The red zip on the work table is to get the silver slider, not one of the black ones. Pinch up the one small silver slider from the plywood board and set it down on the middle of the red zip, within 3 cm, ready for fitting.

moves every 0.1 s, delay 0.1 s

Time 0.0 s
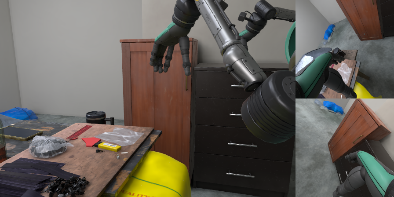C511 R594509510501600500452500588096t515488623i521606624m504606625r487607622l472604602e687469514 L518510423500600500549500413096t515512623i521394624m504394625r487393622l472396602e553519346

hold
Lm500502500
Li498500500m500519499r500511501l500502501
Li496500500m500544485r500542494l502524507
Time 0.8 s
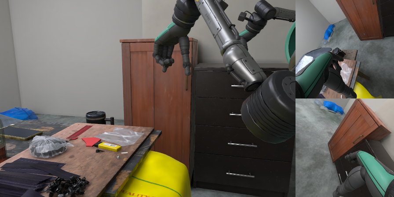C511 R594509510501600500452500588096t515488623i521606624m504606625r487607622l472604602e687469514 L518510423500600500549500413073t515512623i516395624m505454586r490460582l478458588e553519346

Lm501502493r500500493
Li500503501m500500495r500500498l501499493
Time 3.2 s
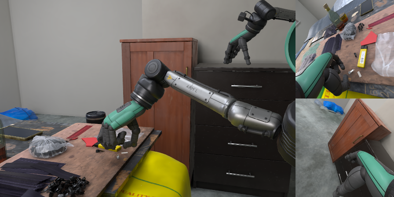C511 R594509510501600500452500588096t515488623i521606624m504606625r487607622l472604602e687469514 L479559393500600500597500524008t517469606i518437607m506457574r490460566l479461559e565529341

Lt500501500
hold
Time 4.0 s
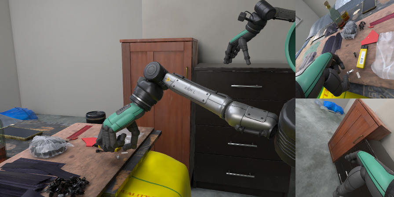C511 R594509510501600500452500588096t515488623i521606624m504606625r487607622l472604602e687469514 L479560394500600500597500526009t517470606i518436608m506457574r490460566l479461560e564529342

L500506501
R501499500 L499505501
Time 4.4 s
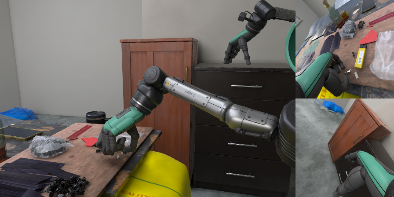C511 R594509510501600500452500588096t515488623i521606624m504606625r487607622l472604602e687469514 L479562394500600500597500526009t517470606i518436608m506457574r490460566l479461560e564530342

L500505500
L500504500
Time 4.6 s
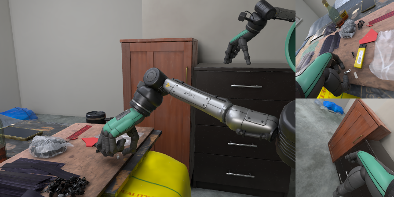C511 R594509510501600500452500588096t515488623i521606624m504606625r487607622l472604602e687469514 L479564395500600500597500526009t517470606i518436608m506457574r490460566l479461560e564530342

L500503500
L501503500
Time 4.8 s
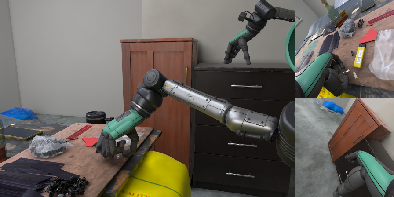C511 R594509510501600500452500588096t515488623i521606624m504606625r487607622l472604602e687469514 L478565395500600500597500526009t517470606i518436608m506457574r490460566l479461560e565530342

L500503500
L500504500
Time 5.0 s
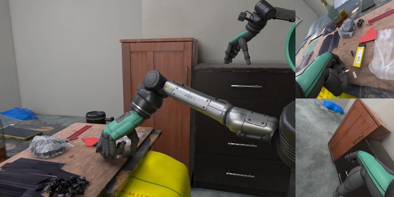C511 R594509510501600500452500588096t515488623i521606624m504606625r487607622l472604602e687469514 L478565395499600500597500526009t517470606i518436607m506457574r490460566l479461560e565530342

L500499500
hold
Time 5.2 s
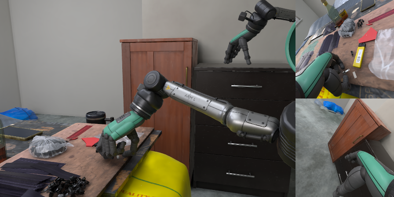C511 R594509510501600500452500588096t515488623i521606624m504606625r487607622l472604602e687469514 L478565395499600500597501526009t517470606i518436607m506457574r490460566l479461560e565530342

Li500500501
hold
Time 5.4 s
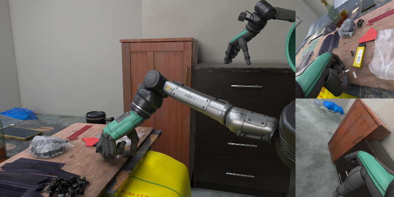C511 R594509510501600500452500588096t515488623i521606624m504606625r487607622l472604602e687469514 L478565395500600500597500526009t517470606i518436607m506457574r490460566l479461560e565530342

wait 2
Lt500496500i500505500
Lt500495500
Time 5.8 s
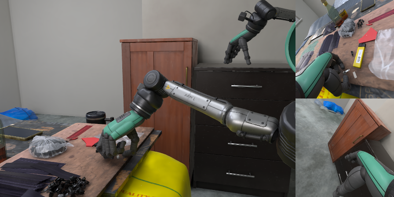C511 R594509510501600500452500588096t515488623i521606624m504606625r487607622l472604602e687469514 L478565395500600500597500526009t517470606i518436608m506457574r490460566l479461560e565530343

Li500505500
Li501505500
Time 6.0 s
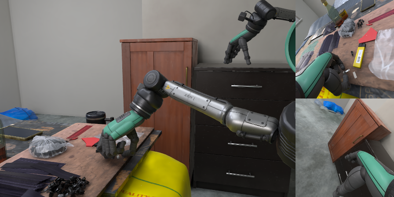C511 R594509510501600500452500588096t515488623i521606624m504606625r487607622l472604602e687469514 L478565395499600500597500526006t517469606i518438608m506457574r490460566l479461560e565530343

Li500505500
Lt500499500i500505500
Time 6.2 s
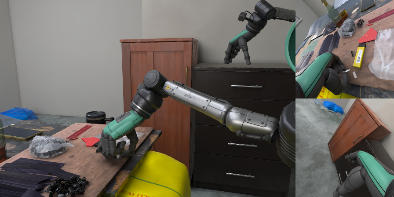C511 R594509510501600500452500588096t515488623i521606624m504606625r487607622l472604602e687469514 L478565395500600500597500526002t517466606i518441608m506457574r490460566l479461560e565530343

Lt500498500i500505500
Lt501497500i501505500
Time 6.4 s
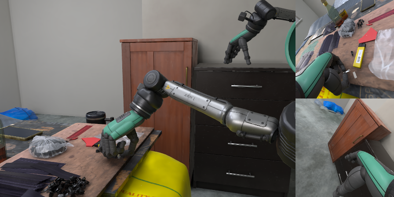C511 R594509510501600500452500588096t515488623i521606624m504606625r487607622l472604602e687469514 L478565395499600500597500526000t517465606i519444608m506457574r490460566l479461560e565530343

L500501500t500500499i500501499r500500499
Lt501499498i501502497m500500498r500500497l500500498
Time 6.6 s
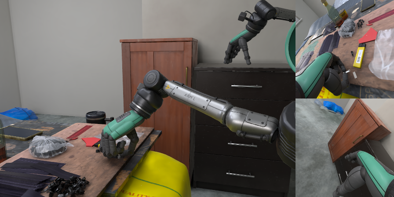C511 R594509510501600500452500588096t515488623i521606624m504606625r487607622l472604602e687469514 L478565395499600500597500526000t517465607i519446609m506457574r490460566l479461560e565530343

Lm500500497l500500497
Lt500497499i500503499r500500497
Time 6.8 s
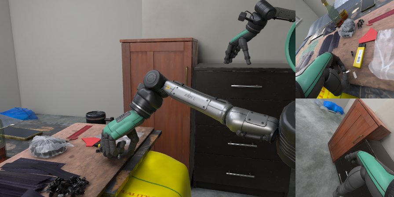C511 R594509510501600500452500588096t515488623i521606624m504606625r487607622l472604602e687469514 L478565395500600500597500526000t517465606i519446608m506457574r490460566l479461559e565530343

Li500503500m500500497r500500497l500500497
hold
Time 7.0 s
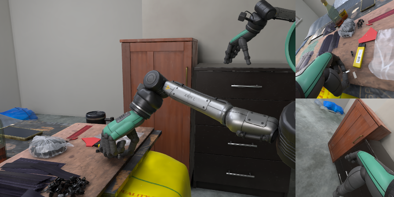C511 R594509510501600500452500588096t515488623i521606624m504606625r487607622l472604602e687469514 L478565395500600500597500526000t518465606i519446607m506457572r490460564l479461557e565530343

Lm500500497r500499498l500499498
L500500500
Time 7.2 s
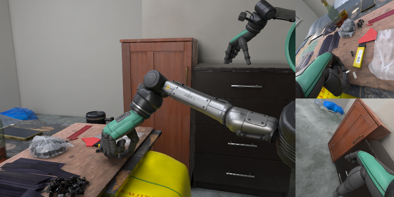C511 R594509510501600500452500588096t515488623i521606624m504606625r487607622l472604602e687469514 L478565395499600500597500526000t517465606i519446608m506457570r490460562l479461556e565530343

L500497500
L500494500
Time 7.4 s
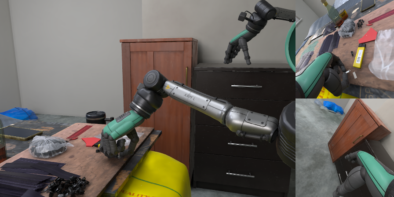C511 R594509510501600500452500588096t515488623i521606624m504606625r487607622l472604602e687469514 L478565395499600500597500526000t517464606i519447608m506457569r490459561l478460555e565530343

L497488503500502500500
L494482508500505500500
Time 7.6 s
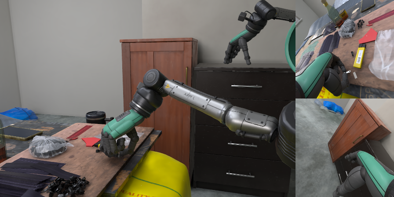C511 R594509510501600500452500588096t515488623i521606624m504606625r487607622l472604602e687469514 L478564395500600500597500526000t517464606i519447608m506457568r490459561l478460555e564530343

L487478517500507500500
L481476525500509500500
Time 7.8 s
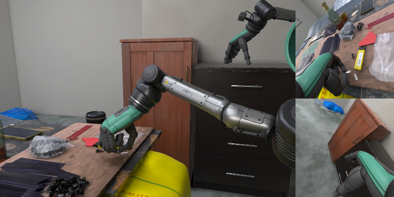C511 R594509510501600500452500588096t515488623i521606624m504606625r487607622l472604602e687469514 L477561396500600500597500523000t517464606i519447608m506457568r490459561l478460555e563529343

L473479534500509500500
L468483541500510500500e462469521
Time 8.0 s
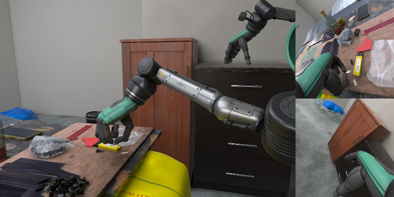C511 R594509510501600500452500588096t515488623i521606624m504606625r487607622l472604602e687469514 L474556401500600500599500517000t517464606i519447608m506457568r490459561l478460555e558526346

L465489545500510500500e461461524
L465493546500510500500e463453527
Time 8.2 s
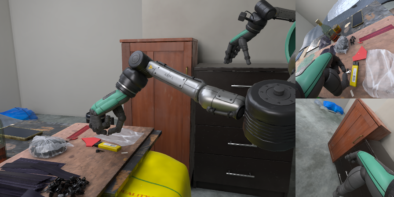C511 R594509510501600500452500588096t515488623i521606624m504606625r487607622l472604602e687469514 L468553409500600500599500511000t517464606i519447608m506457568r490459561l478460555e550521350

L468498542500509500500e468446528
L470501537501508500500e472431531
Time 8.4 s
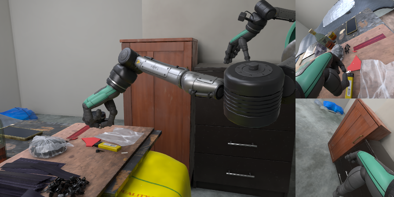C511 R594509510501600500452500588096t515488623i521606624m504606625r487607622l472604602e687469514 L461551418501600500600499503000t517464606i519447608m506457568r490459561l478460555e542511356

L471505532501507500500e478421541
L469508533501507501500e482432559
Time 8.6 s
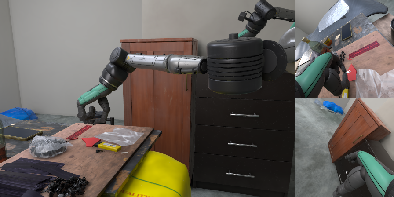C511 R594509510501600500452500588096t515488623i521606624m504606625r487607622l472604602e687469514 L455551426501600499600499497000t517464606i519447608m506457568r490459561l478460555e537498362

L470513538501508501500e485460571
L473519536501509501500e489490565
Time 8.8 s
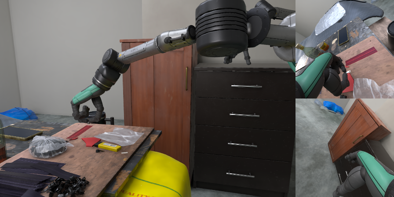C511 R594509510501600500452500588096t515488623i521606624m504606625r487607622l472604602e687469514 L449552432501600500600499493000t517464606i519447608m506457568r490459561l478460555e533483373

L478522530501510501500
L486520519501508501500
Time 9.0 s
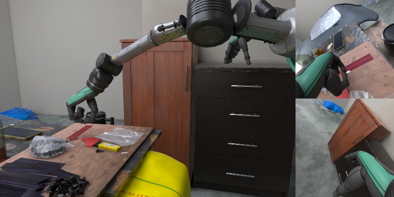C511 R594509510501600500452500588096t515488623i521606624m504606625r487607622l472604602e687469514 L443555440501600500599499486000t517464606i519447608m506457568r490459561l478460555e531479387

L492515510501506501500
L497509503
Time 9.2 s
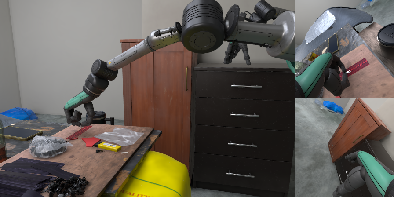C511 R594509510501600500452500588096t515488623i521606624m504606625r487607622l472604602e687470515 L440560445500600500598500480000t517464606i519447608m506457568r490459561l478460555e530483394

L499504499500502500500
L500501499
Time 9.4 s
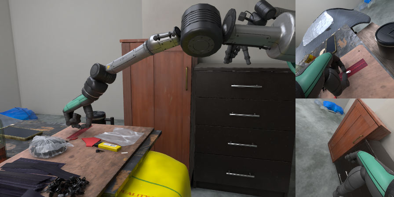C511 R594509510501600500452500588096t515488623i521606624m504606625r487607622l472604602e687469515 L439561446500600500597500478000t517464606i519447608m506457568r490459561l478460555e530485396

hold
hold
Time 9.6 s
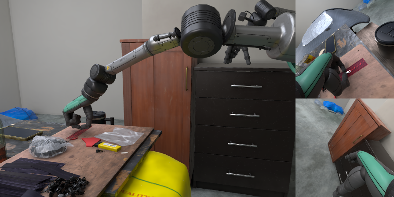C511 R594509510501600500452500588096t515488623i521606624m504606625r487607622l472604602e687469515 L439562446500600500597500477000t517464606i519447608m506457568r490459561l478460555e530485396

L500500500
L499501500
L498502501
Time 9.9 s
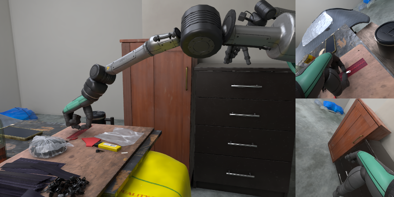C511 R594509510501600500452500588096t515488623i521606624m504606625r487607622l472604602e687469515 L439562446500600500597500477000t517464606i519447608m506457568r490459561l478460555e530485396

L498503501
L499504500
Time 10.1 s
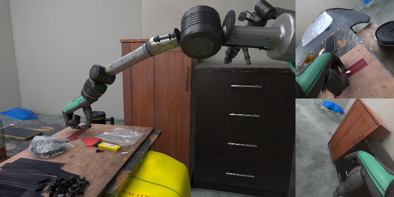C511 R594509510501600500452500588096t515488623i521606624m504606625r487607622l472604602e687469515 L439562446500600500597500477000t517464606i519447608m506457568r490459561l478460555e530486397

L500504500
L500504500
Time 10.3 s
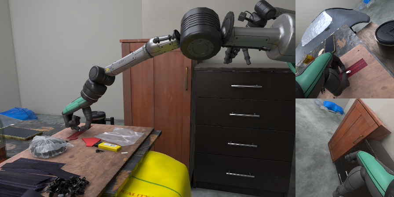C511 R594509510501600500452500588096t515488623i521606624m504606625r487607622l472604602e687469515 L439563446500600500597500477000t517464606i519447608m506457568r490459561l478460555e530487397

L500503500
L500499500
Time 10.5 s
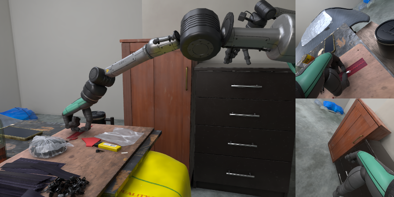C511 R594509510501600500452500588096t515488623i521606624m504606625r487607622l472604602e687469515 L439564446500600500597500477000t517464606i519447608m506457568r490459561l478460555e530487398

Lt502498499m500499499r500500499
hold
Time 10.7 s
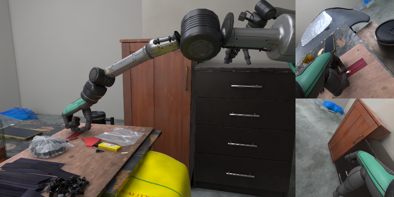C511 R594509510501600500452500588096t515488623i521606624m504606625r487607622l472604602e687469515 L439564446500600500597500477000t517464606i519447608m506457568r490459561l478460555e530487398

hold
hold
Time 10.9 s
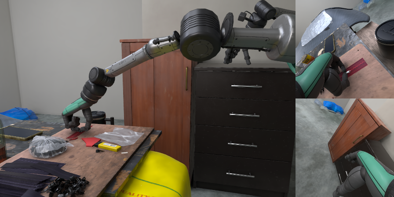C511 R594509510501600500452500588096t515488623i521606624m504606625r487607622l472604602e687469515 L438564446500600500597500477000t518464606i519447608m506456567r490459560l478460555e530487398

hold
hold
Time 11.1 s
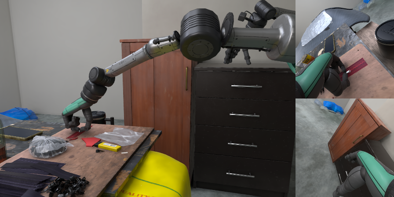C511 R594509510501600500452500588096t515488623i521606624m504606625r487607622l472604602e687469515 L439564446500600500597500477000t518464606i519447608m506456567r490459560l478460555e530487398

Lt500498500i500501499
L500499499t500499500
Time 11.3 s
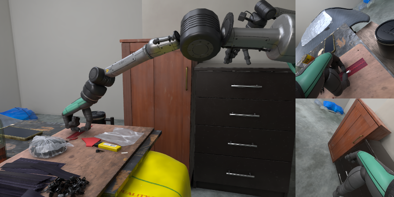C511 R594509510501600500452500588096t515488623i521606624m504606625r487607622l472604602e687469515 L439564446500600500597500477000t518464606i519447608m506456567r490459560l478460555e530487398

L500498499t500501500i500499500
Lt500502500i500499500
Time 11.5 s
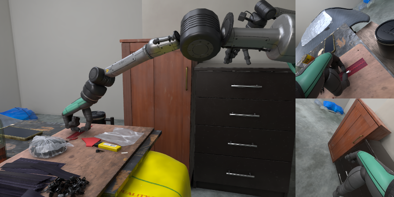C511 R594509510501600500452500588096t515488623i521606624m504606625r487607622l472604602e687469515 L439564446500600500597500477000t518464606i519447608m506456567r490459560l478460555e530487398

L501498500t500503500i499498500
L501497500t500503501i499497500
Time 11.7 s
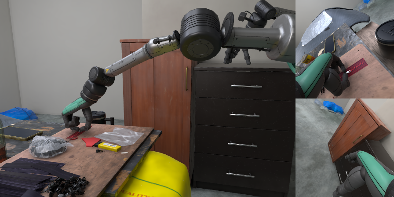C511 R594509510501600500452500588096t515488623i521606624m504606625r487607622l472604602e687469515 L438563446500600500597500477000t518465606i519446608m506456567r490459560l478460555e530487397

L500494500t500506501i499491500m500500502r500500502l500500501
L500491499t499510502i498487500l500501502
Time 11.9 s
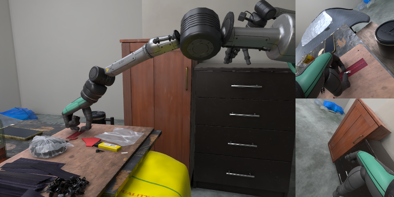C511 R594509510501600500452500588096t515488623i521606624m504606625r487607622l472604602e687469515 L439563446500600500597500477002t518467606i519445608m506456567r490459560l478460555e530487397

L501482499t500507501m500499503r500499503l500501504
L503472499t500502499m500500502r500500502
